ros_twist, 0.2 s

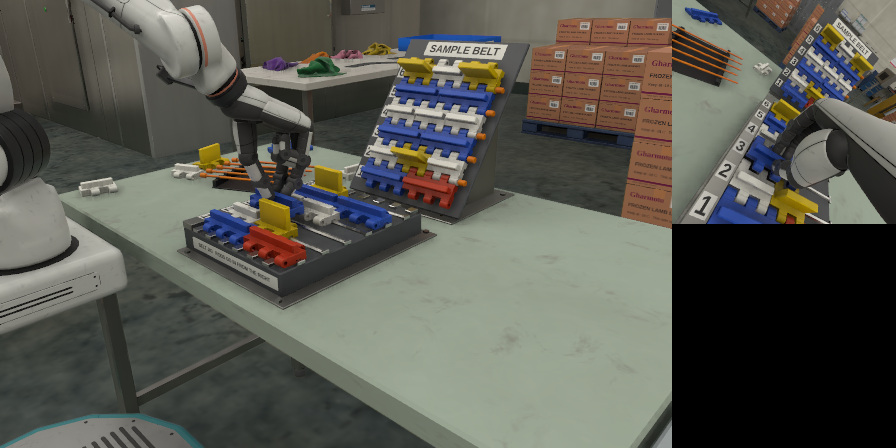R 405 -250 95, 4 -1 -100, 100 -3 4, 6, tips 21 53 176, 34 80 178, 9 80 178, -14 60 80, -31 60 72. Base. Camera -164 -1003 402, 64 68 -37, 72 -69 -3

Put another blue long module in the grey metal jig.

twist: {linear: {x: -0.004, y: -0.001, z: -0.020}, angular: {x: 0.00, y: 0.00, z: 0.00}}
gripper: {position: 0.000}
thumb: {thumb_x: -0.005, thumb_y: -0.002, thumb_z: 0.005}
index: {index_x: 0.000, index_y: 0.000, index_z: 0.000}
middle: {middle_x: 0.000, middle_y: 0.000, middle_z: 0.000}
ring: {ring_x: 0.000, ring_y: 0.000, ring_z: 0.000}
little: {little_x: 0.000, little_y: 0.000, little_z: 0.000}
cmd_vel: {linear: {x: 0.000, y: 0.000}, angular: {z: 0.00}}
